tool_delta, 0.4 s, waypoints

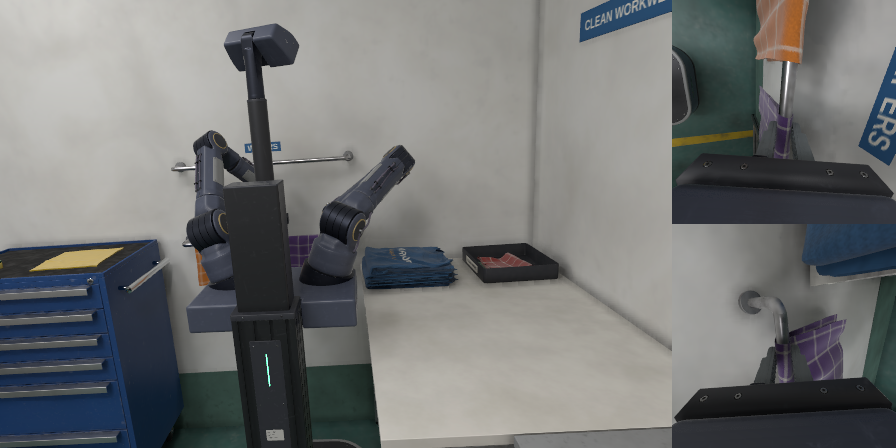R -28 456 1806, 1 57 82, 0 82 -57, 20. L -262 454 1813, 0 93 37, 1 -37 93, 20. Base. Camera 1420, -1 22 98, 100 7 0

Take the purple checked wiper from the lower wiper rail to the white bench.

R500501492500500500490 L500501492499500500490 B500500500
